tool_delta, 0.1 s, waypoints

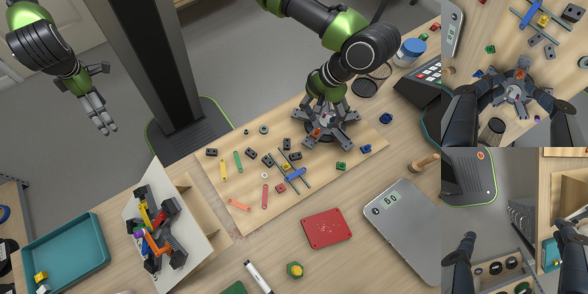R -363 533 362, 15 96 -26, 47 -29 -83, 126, tips 0 -75 146, 12 74 147, -12 74 147. L 229 576 341, 19 97 -18, -84 25 48, 32, tips 0 25 146, 12 -24 147, -12 -23 147. Base. Camera 697, -7 90 42, 100 8 0

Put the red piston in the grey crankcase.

R499501500499500500500i500500500m500500500 L513500495504502528501t500500500i500500500m500499501 B500500500
